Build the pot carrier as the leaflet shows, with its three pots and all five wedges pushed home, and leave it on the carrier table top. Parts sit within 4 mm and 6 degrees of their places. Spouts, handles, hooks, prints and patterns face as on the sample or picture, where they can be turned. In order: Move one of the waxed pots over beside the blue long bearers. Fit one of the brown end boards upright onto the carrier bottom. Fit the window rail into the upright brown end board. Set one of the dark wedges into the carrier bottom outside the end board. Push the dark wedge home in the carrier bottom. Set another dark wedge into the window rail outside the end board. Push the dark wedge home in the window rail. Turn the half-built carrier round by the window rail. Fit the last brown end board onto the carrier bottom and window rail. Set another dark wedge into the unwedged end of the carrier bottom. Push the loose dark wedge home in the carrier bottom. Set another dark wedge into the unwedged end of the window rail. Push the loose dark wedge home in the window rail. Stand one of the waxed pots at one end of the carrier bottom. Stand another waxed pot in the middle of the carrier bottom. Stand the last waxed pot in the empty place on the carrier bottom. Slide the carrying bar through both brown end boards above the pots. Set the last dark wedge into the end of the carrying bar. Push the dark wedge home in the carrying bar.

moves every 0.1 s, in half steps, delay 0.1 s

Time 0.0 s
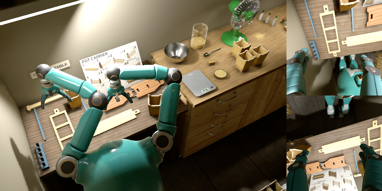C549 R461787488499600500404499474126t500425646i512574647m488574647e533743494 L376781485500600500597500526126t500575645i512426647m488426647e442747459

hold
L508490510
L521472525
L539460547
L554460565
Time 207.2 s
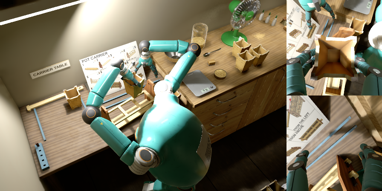C549 R499822584501600500598499481126t500424646i512574647m488574647e572768577 L482789534530589534570504429083t500552645i512451647m488452647e433762449

L548532507496512496500
L524538503498506498500
L508538500
L502530500
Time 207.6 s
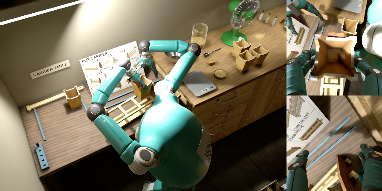C549 R499822584501600500598499481126t500424646i512574647m488574647e572768577 L491796536535589528563499423083t500552645i512451647m488452647e437766456

L500516500
hold
hold
L502506496502504500500
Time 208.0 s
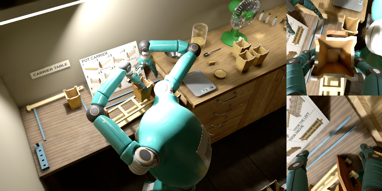C549 R499822584501600500598499481126t500424646i512574647m488574647e572768577 L491799536535589528563500423083t500552645i512451647m488452647e436768456

L502516492504506500500
L502532494504504500500e488516494
L500546498e490516496
L500554500
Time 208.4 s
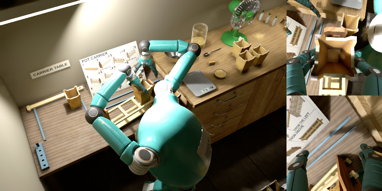C549 R499822584501600500598499481126t500424646i512574647m488574647e572768577 L492804535536589529561501421083t500552645i512451647m488452647e434770455

L500558500
L500554498
L500550500
L500542500
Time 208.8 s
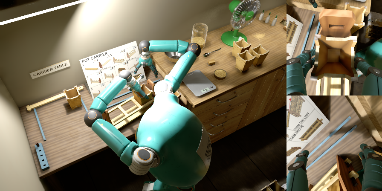C549 R499822584501600500598499481126t500424646i512574647m488574647e572768577 L491816534536589529561501421083t500552645i512451647m488452647e432777455

L500532500
L500524498
L500516500
hold
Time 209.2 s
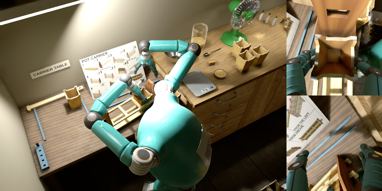C549 R499822584501600500598499481126t500424646i512574647m488574647e572768577 L491823534536589529561501421083t500552645i512451647m488452647e431781455

L500502500
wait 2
Lt500491500i500507500m500508500
Lt500499500i500500501m500500501
Lt500502500i500499500m500498500
Lt500503500i500497500m500497500
L500502500t500504500i500497500m500497500
Lt500507500i500493500m500492500
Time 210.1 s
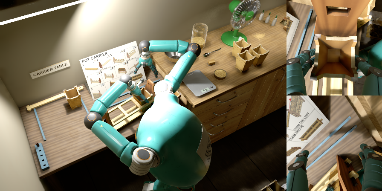C549 R499822584501600500598499481126t500424646i512574647m488574647e572768577 L491824535536589529561501421089t500555645i512449647m488450647e431782455

Lt500507500i500491500m500490500
hold
hold
hold
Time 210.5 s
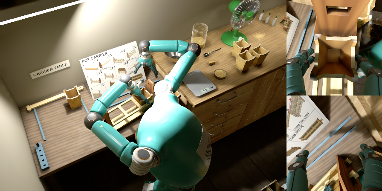C549 R499822584501600500598499481126t500424646i512574647m488574647e572768577 L491824535536589529561501421104t500562645i512440647m488440647e431782455

hold
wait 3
L496488496
L488470490
L478446485
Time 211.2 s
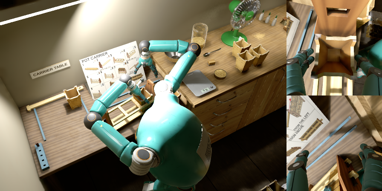C549 R499822584501600500598499481126t500424646i512574647m488574647e572768577 L491822534536589529561501421105t500562645i512440647m488440647e431781455

L469428479
L474416481e495452478
L484412488
L498418498
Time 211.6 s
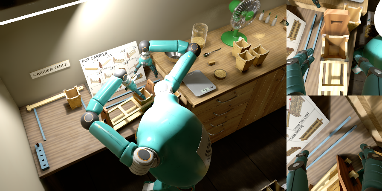C549 R499822583501600500598499481126t500424646i512574647m488574647e572768577 L485806530536589529561502421106t500562645i512440647m488440647e429774450

L506428504
L510440508
L508452508
L506468504
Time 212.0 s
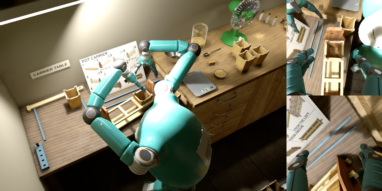C549 R499822584501600500598499481126t500424646i512574647m488574647e572768577 L487791531536589529561501421106t500562645i512440647m488440647e433765451

L502486502
hold
hold
hold
B499498495
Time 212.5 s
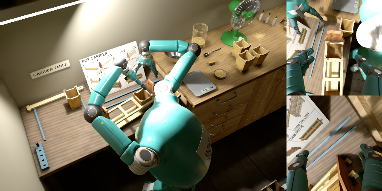C549 R499822584501600500598499481126t500424646i512574647m488574647e572768577 L487788531536589529561501421106t500562645i512440647m488440647e435763452

B496495482
B492491464
L506500502 B489487449
B487485442
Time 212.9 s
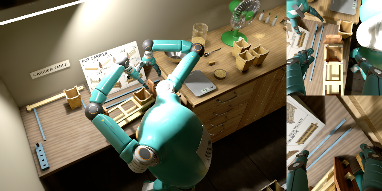C549 R507822586501600500597499476126t500424646i512574647m488574647e580768577 L493788535538589527557501418106t500562645i512440647m488440647e437763458

B487485443
B489488451
B492492465
B497496484
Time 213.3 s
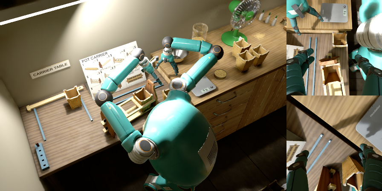C549 R538822593500600500592500460126t500424646i512574647m488574647e607768570 L515788544541589521542501409106t500562645i512440647m488440647e446763478

hold
hold
hold
hold
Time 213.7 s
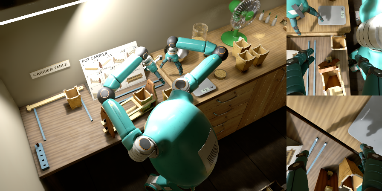C549 R542822593501600500591499457126t500424646i512574647m488574647e611768569 L518788545542589519540501408106t500562645i512440647m488440647e448763481

hold
hold
hold
B497502500
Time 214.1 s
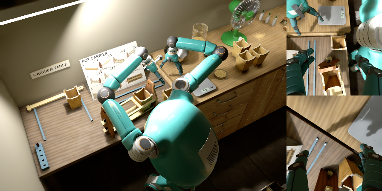C549 R542822593501600500591499458126t500424646i512574647m488574647e611768569 L518788545542589520540501408106t500562645i512440647m488440647e448763481

B488508500
B478515499
B472519499
B475517499
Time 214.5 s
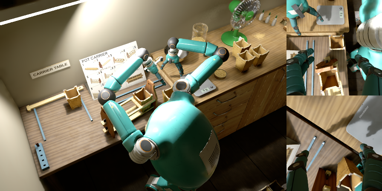C549 R544823589501600499590499457126t500424646i512574647m488574647e614768564 L520789541542589519540501408106t500562645i512440647m488440647e450763476

B486509499
hold
hold
hold
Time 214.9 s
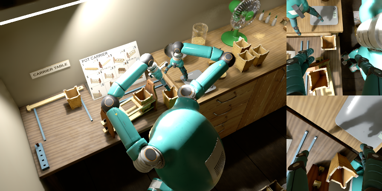C549 R549822580501600500590500457126t500424646i512574647m488574647e618768556 L525788532542589520539502408106t500562645i512440647m488440647e454763469

hold
hold
hold
hold
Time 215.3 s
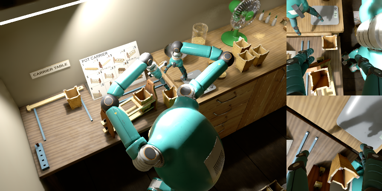C549 R549822580501600500590499457126t500424646i512574647m488574647e618768557 L524788532542589519539502408106t500562645i512440647m488440647e454763469

L512516504500502504500
L526534507498504510500
L537552521498504512500
L537564537498502508500
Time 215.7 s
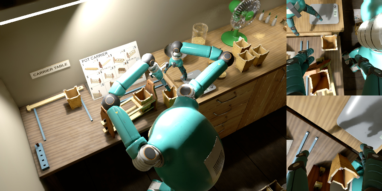C549 R548822580501600500590499457126t500424646i512574647m488574647e618768557 L527792533539590518538502408106t500562645i512440647m488440647e456763471

L525570543500496500500
L509568542500488494500
L493562530502484490500
L484556516502484488500e470536493
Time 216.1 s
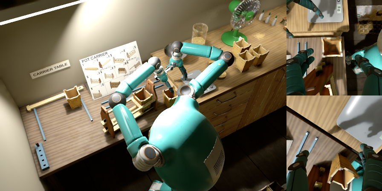C549 R549822581501600500590499457126t500424646i512574647m488574647e618768557 L532806542537591518541502409106t500562645i512440647m488440647e462770477

L488546508502490492500
L500536506
L510528506500498500500
L510524504
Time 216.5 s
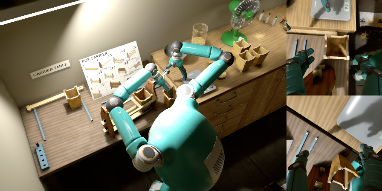C549 R548822581501600500590499457126t500424646i512574647m488574647e618769556 L530816545541588522547500412106t500562645i512440647m488440647e458777477

L504512502
L502504500
hold
hold
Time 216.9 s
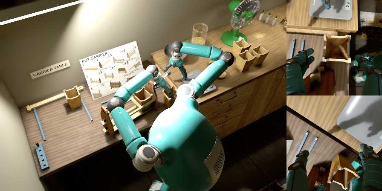C549 R548822581501600500590499457126t500424646i512574647m488574647e618769556 L532820545541588522548500412106t500562645i512440647m488440647e459778477

L504504498502500500500
L508508494
L508510492502502500500
L508512494502502500500
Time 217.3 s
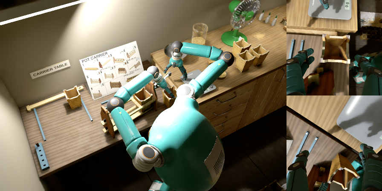C549 R548822581501600500590499457126t500424646i512574647m488574647e618769556 L533821545541588523548501412106t500562645i512440647m488440647e458779477

L512522500
L514530506
L514532510
L514530510
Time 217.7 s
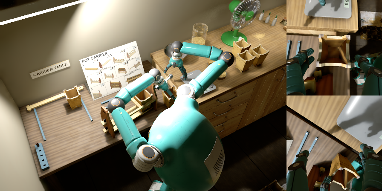C549 R548822581501600500590499457126t500424646i512574647m488574647e618769556 L536826545541588523547501412106t500562645i512440647m488440647e459781478

L514530508
L512526506
L510520504
L506512504
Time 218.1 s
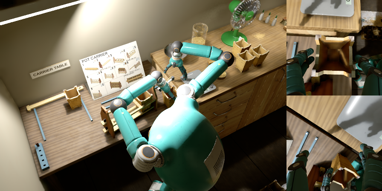C549 R548822581501600500590499457126t500424646i512574647m488574647e618769556 L538832546541588523547501412106t500562645i512440647m488440647e462785480

L502506502
hold
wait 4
L498498500
hold
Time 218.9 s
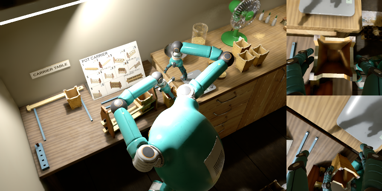C549 R548822581501600500590499457126t500424646i512574647m488574647e618769556 L539833547541588523547501412106t500562645i512440647m488440647e462786480

hold
hold
Lt500492501i500505500m500504500
hold
Lt500494500m500504500
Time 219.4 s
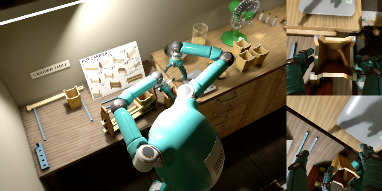C549 R548822581501600500590499457126t500424646i512574647m488574647e618769556 L539833547541588523547501412100t500559646i512442647m488441647e462785480

Li500505500m500504500
Li500505500m500504500
Li500505500m500504500
Lt500498500i500505500m500504500
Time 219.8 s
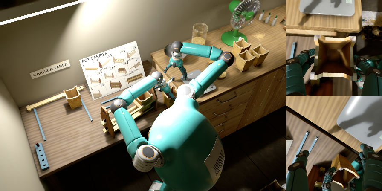C549 R548822581501600500590499457126t500424646i512574647m488574647e618769556 L539833547541588523547501412091t500555645i512448647m488446647e462785480

Lt500497500i500501500m500504500
Lt500496500i500499500m500504500
Lt500496500m500505500
Lt500501500i500501500m500501500
Lt500495500i500506500m500505500
Lt500487500i500512500m500510500
Lt500482500i500514500m500514500
hold
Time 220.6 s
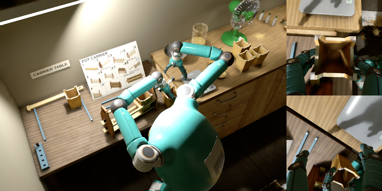C549 R548822581501600500590499457126t500424646i512574647m488574647e618769556 L539833547541588523547501412084t500551645i512450646m488451647e462785480

Lt500482500i500515500m500515500
Lt500482499
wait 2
L500484500
L500466498
L500442494e500462494
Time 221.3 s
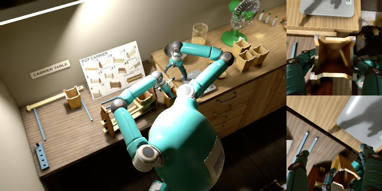C549 R548822581501600500590499457126t500424646i512574647m488574647e618769556 L539831547541588523547501412083t500551646i512450647m488451647e462785480

L502424486502498498500
L503416466502494494500
L501416446500492492500
L490420432500490490500
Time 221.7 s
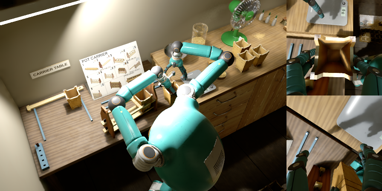C549 R548822581501600500590499457126t500424646i512574647m488574647e618768557 L539815541543587526550501413083t500551646i512450647m488451647e460777478

L478426427500486488500e441464447
L462434427500486488500
L448440429498488490500
L432446436498490492500
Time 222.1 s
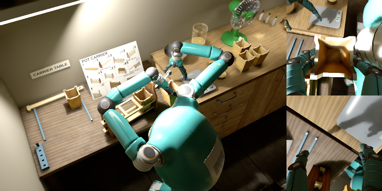C549 R548822581501600500590499457126t500424646i512574647m488574647e618768556 L533799526547583530558497419083t500551646i512450647m488451647e449769468

L423450444498492494500
L413458454498494498500
L407462464498496500500
L403468476496498502500
